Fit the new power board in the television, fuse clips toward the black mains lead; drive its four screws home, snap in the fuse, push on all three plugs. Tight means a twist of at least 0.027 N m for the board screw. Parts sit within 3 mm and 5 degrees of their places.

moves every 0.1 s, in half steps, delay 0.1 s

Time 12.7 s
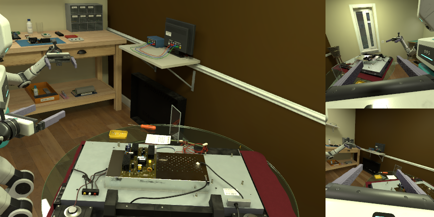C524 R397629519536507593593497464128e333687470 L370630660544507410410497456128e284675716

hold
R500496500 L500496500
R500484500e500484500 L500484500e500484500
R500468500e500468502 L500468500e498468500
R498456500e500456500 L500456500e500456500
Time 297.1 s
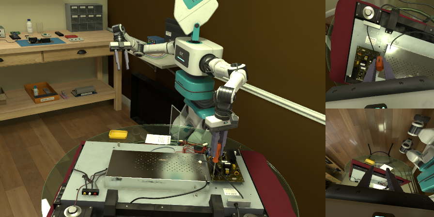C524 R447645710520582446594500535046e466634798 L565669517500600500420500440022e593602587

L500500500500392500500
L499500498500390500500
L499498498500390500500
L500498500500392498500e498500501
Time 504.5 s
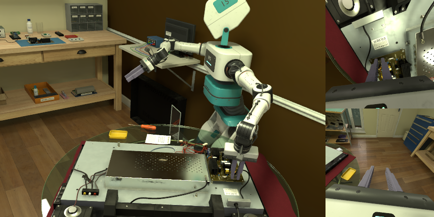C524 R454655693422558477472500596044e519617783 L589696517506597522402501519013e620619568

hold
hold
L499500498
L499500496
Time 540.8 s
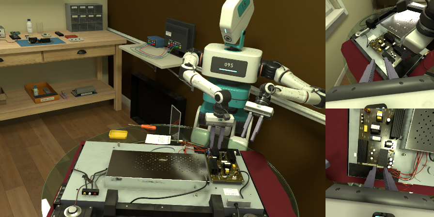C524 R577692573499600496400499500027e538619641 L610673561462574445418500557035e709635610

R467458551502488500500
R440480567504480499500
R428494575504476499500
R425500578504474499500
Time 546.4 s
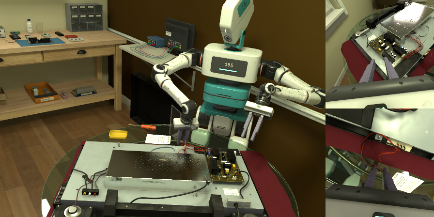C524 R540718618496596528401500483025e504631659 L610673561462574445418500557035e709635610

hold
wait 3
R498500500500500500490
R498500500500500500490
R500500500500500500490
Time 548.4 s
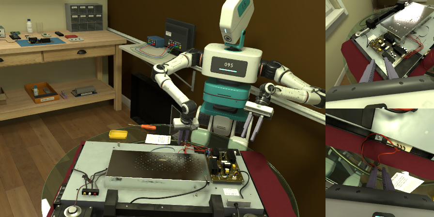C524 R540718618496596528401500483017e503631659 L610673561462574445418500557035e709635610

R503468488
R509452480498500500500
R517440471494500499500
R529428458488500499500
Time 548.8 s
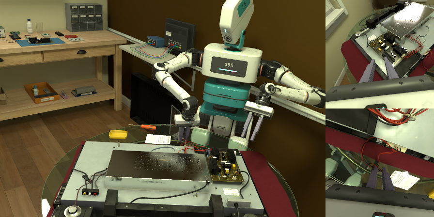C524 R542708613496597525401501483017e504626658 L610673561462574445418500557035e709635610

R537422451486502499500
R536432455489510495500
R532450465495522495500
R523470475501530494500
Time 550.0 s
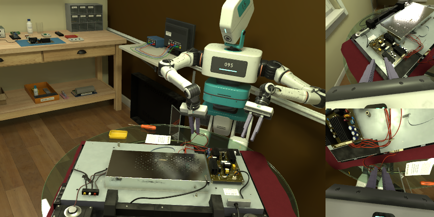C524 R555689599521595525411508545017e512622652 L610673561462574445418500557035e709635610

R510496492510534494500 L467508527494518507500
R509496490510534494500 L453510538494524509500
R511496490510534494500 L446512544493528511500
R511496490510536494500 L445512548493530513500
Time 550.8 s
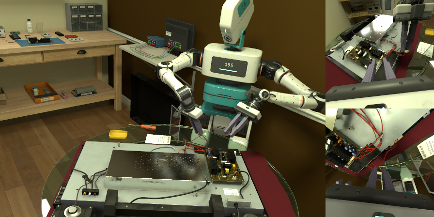C524 R560687595543588521448505585017e511625653 L588678580432561459447497585026e709642611

R509496490510536494500 L447512549491530512500
R509496490508532494500 L449512549491528510500
R509496490508530494500 L451510546493526511500
R506498491507526496500 L462510536496522509500
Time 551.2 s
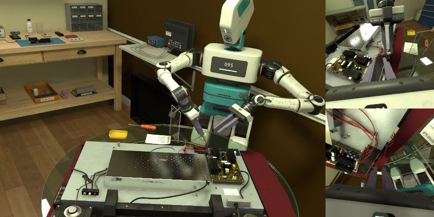C524 R562687592552584515472501596017e508626655 L577681591420553472466499594026e706647611

R506498493505518497500 L473506526497516505500
R503500497502508499500 L486502513497508503500
L495500503500502502500
hold
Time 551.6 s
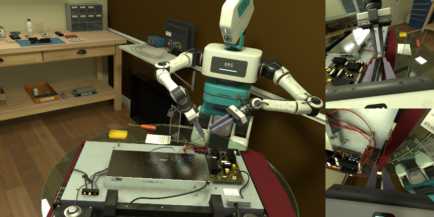C524 R563686591554583512480499598017e507627656 L573682594417550477474500596026e704648611

R500500500500500500500
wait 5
L494506499503500503500
L486510497509498506500
L481512495510496509500
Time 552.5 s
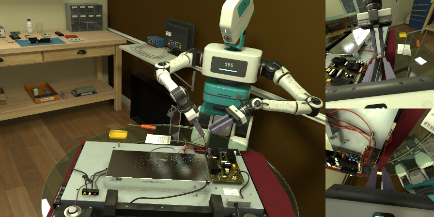C524 R563686591554583512480499598017e507627656 L572682594416549478473498596026e703649611

L479512493510496509500
L483512496507498506500
L484510496
L488508497
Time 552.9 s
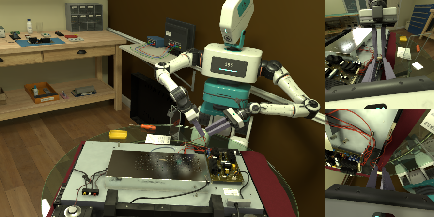C524 R563686591554583512480499598017e507626656 L568685593414546479472490595026e700652611

L490504498
L494502499
hold
hold
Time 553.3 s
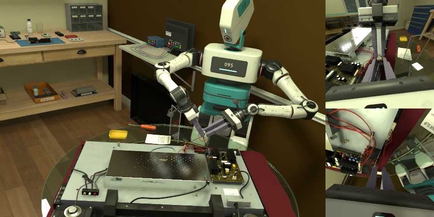C524 R562686591554583512480499598017e507627656 L566686592414546479472491595026e699653610

hold
hold
hold
L500500500502500500474
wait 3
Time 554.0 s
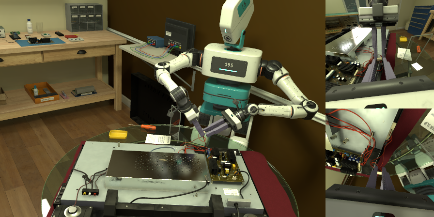C524 R563686591554583512480499598017e507627656 L566686592414546479472490595022e699653610

hold
hold
R500500502
hold
hold
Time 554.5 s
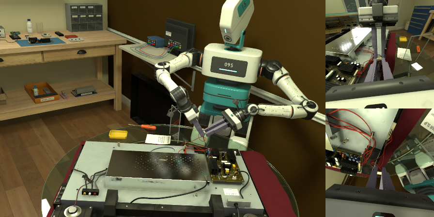C524 R563686591554583512480499598017e507627656 L566686592414546480472490595017e699653610

hold
hold
hold
hold
R500500500500500500510
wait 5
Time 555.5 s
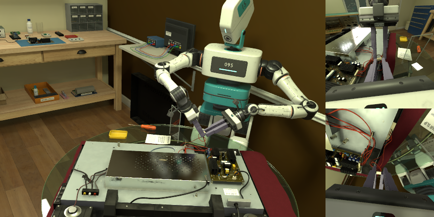C524 R563686592554583512480499598027e507627656 L566686592414546479472490595017e699653610

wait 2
R488486497
R473474493
R457480491
R447494489
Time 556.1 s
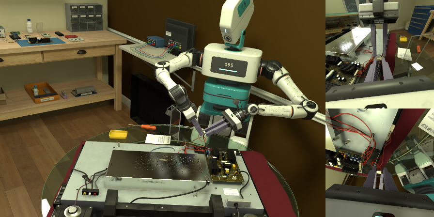C524 R558683591554583512480499598027e506625656 L566686592414546479472490595017e699653610

R437508488495494503500
R436518490488486505500
R451516496483480510500
R469506499479476511500 L500500500500498500500
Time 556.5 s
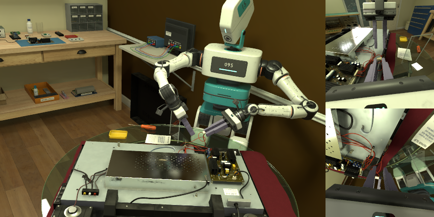C524 R545685589551585511473504596027e506625657 L566686592414546479472490595017e699653610

R481496501476476513500 L505502495505492495500
R484494504478476513500 L510504492513484489500
R487492503478474513500 L511504488516480485500
R489492501476474513500 L514504487518478484500
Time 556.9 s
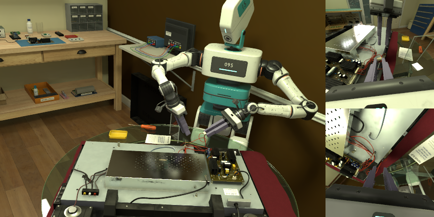C524 R541685589541591505455516588027e501622661 L567686591418552475463485592017e697653609

R491492504477474511500 L516506485521476483500
R491492504479474511500e478484521 L516504485521474483500
R491490502479476511500 L516506487521474483500
R493488502477476511500 L516506487521476483500
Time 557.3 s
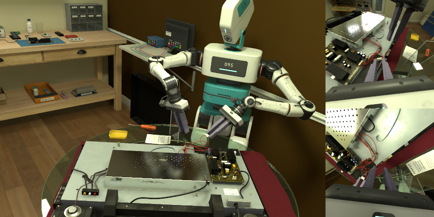C524 R539683590532595496436525573027e496619666 L571687588431566471445478580017e691651606

R495490503477474511500 L516506487519476482500
R495488503477474511500 L516504487519474482500
R493488502479474511500 L517504490521474483500
R493488502478476513500 L517504490521476483500
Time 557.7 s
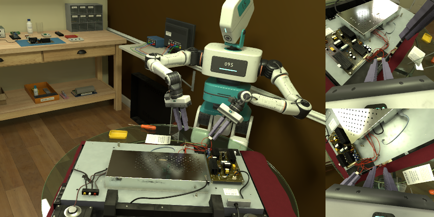C524 R537680590526595484421530554027e492618671 L574688585446579470427475564017e683648603

R496488501477476511500 L517504490521476483500
R495488503477474511500 L517504490521476483500
R495490503479474511500 L517502490519476482500
R495488503479474511500 L517502490519474482500
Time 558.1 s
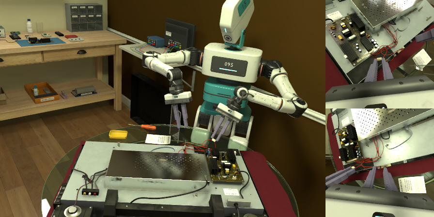C524 R536677591521594472410530532027e488617678 L578689583463589475414477545017e676645600

R495488503479474511500 L516502492521474483500
R495488503477476511500 L516502494521476483500
R496488501477476511500 L516502492521476483500
R495488503479474511500 L518502492519476482500
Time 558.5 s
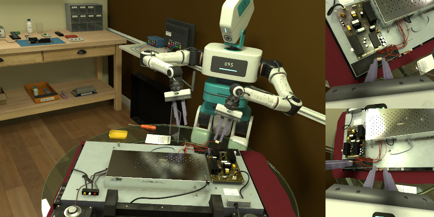C524 R535675591520589460404525509027e484618684 L582690581479597485405483525017e667642599

R497486503478474513500 L521504491519476482500
R497486503477476511500 L522504487518476484500
R498486501477476511500 L527506482516480487500
R498486501479474511500 L533512477511486490500
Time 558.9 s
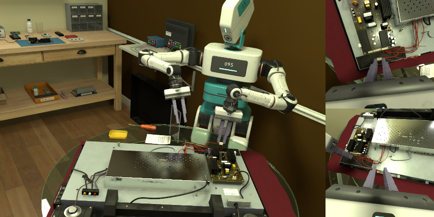C524 R534672592521583449402516486027e481619692 L586690579493600497400494505017e662640598

R499488504479474511500 L531514477505494495500
R497488503479478511500 L523510481
R499490504484482508500 L513506489
R500492502488486505500
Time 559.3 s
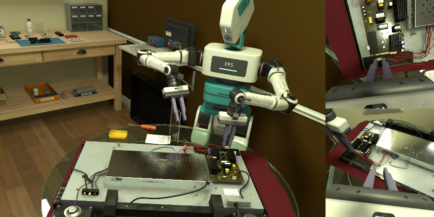C524 R534669593524576440406503467027e479620698 L592693574496600501400496501017e664640598

R500496500493492502500
hold
R500500500
hold
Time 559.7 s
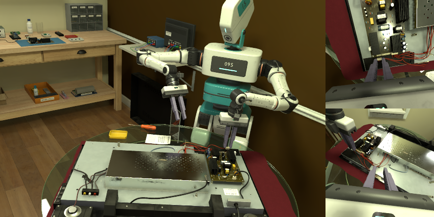C524 R534668593525574438407500462027e479621700 L592693574496600500400496501017e664640598

hold
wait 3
L500504494496498499500
L499506487492496498500
L500510490
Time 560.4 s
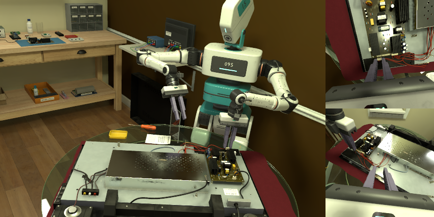C524 R534668593525574438407500462027e479621700 L592694573497600498400497499017e664640598

L501510496
L500512498
L500510500
hold
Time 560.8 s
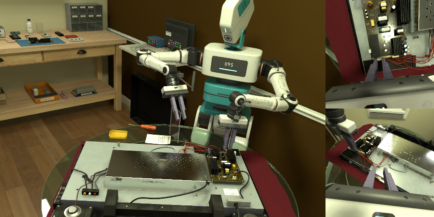C524 R534668593525574438407500462027e479621700 L592696572497600497400497499017e664641599

hold
hold
L501500496
L501500494
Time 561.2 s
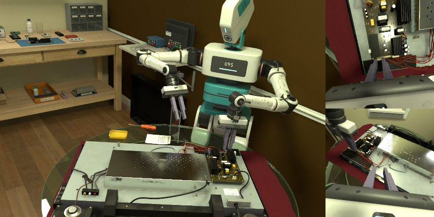C524 R534668593525574438407500462027e479621700 L592696572497600497400497499017e664641599

L499502496
L499504498
L500506498
L500508498
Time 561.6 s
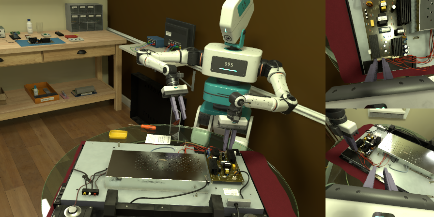C524 R534668593525574438407500462027e479621700 L592696572497600497400497499017e664641599

L500510498
L500512498
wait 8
L500506498500500500510
L500502500500500500507
L500500500
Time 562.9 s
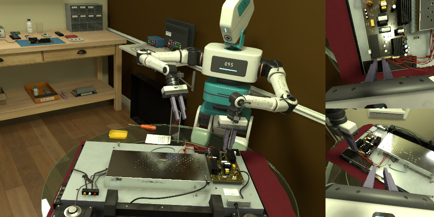C524 R534668593525574438407500462027e479621700 L592697572497600497400497499017e664641599

hold
hold
hold
hold
L501486504
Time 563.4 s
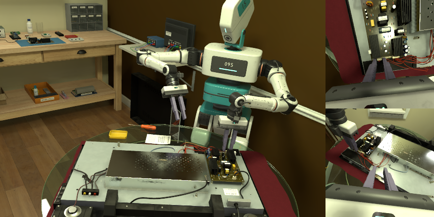C524 R534668593525574438407500462027e479621700 L592697572497600497400497499024e664641599

L500470508
L500452515498502500500
L502442517494504500507
L504448516484510504500
